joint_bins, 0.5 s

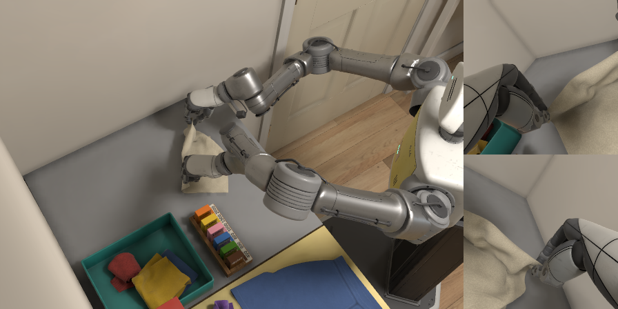R joints 60 32 -54 99 28 -70 54, 755 -29 80, 24 8 -97, 92 30 25, 0, tips 18 44 133, 17 60 134, 7 48 68, -11 47 60. L joints 115 47 -123 101 -127 52 -69, 701 167 79, 24 5 -97, -95 -18 -25, 0, tips 18 -44 133, 18 -58 134, 7 -48 68, -11 -46 60. Torso joints 577. Base. Camera 452 919 1504, 9 -52 -85, -96 -26 6

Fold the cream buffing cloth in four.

92 131 126 151 62 150 147 0 128 128 128 128 128 128 128 128 128 128 128 128 113 114 131 165 67 189 189 0 128 128 128 128 128 128 128 128 128 128 128 128 128 128 128 128
